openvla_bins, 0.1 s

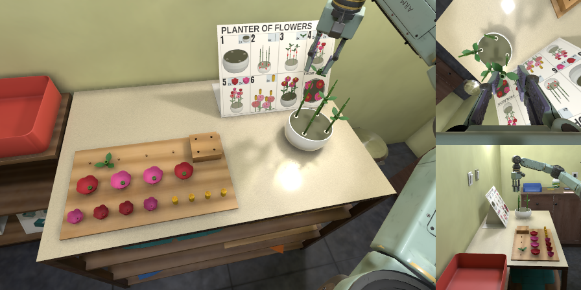R 274 -220 631, -6 59 81, -90 -38 22, 34. Base. Camera 629, 6 -58 -81

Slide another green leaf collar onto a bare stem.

125 131 129 135 133 125 63 128 128 128
